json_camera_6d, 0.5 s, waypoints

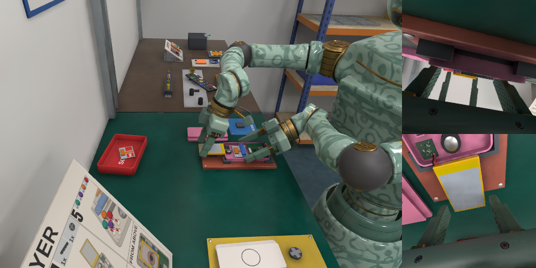R 6 34 840, -38 79 49, 8 55 -83, 60. L 137 46 859, -88 42 20, 8 56 -83, 80. Base. Camera 1338, 4 -83 -56
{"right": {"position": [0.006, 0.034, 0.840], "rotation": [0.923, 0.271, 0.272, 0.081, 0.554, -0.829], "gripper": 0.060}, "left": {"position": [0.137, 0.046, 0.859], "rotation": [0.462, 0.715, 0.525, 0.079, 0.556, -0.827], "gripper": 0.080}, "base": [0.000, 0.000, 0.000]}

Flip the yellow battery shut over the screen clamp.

{"right": {"position": [0.003, 0.039, 0.843], "rotation": [0.920, 0.280, 0.275, 0.081, 0.551, -0.831], "gripper": 0.040}, "left": {"position": [0.137, 0.045, 0.859], "rotation": [0.461, 0.715, 0.525, 0.080, 0.556, -0.827], "gripper": 0.070}, "base": [0.000, 0.000, 0.000]}
